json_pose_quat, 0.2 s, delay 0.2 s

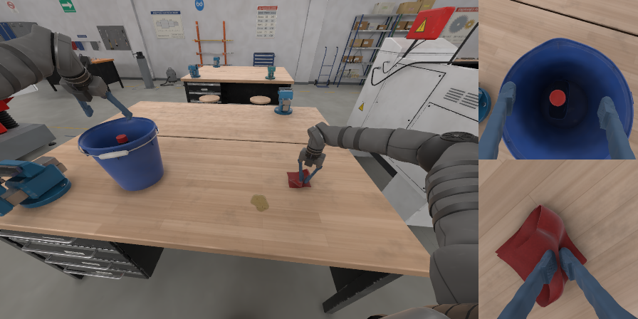R 587 -445 20, 0 0 -100, -73 -69 0, 4. L 798 357 337, 51 8 -86, -9 -99 -14, 124. Camera 104 -17 580, 77 -16 -61, -20 -98 0
{"right": {"position": [0.587, -0.445, 0.020], "rotation": [0.002, 0.919, -0.395, 0.000], "gripper": 0.004}, "left": {"position": [0.798, 0.357, 0.337], "rotation": [0.056, -0.962, 0.061, -0.259], "gripper": 0.124}}

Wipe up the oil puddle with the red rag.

{"right": {"position": [0.570, -0.406, 0.023], "rotation": [0.000, 0.919, -0.393, -0.001], "gripper": 0.007}, "left": {"position": [0.798, 0.356, 0.336]}}
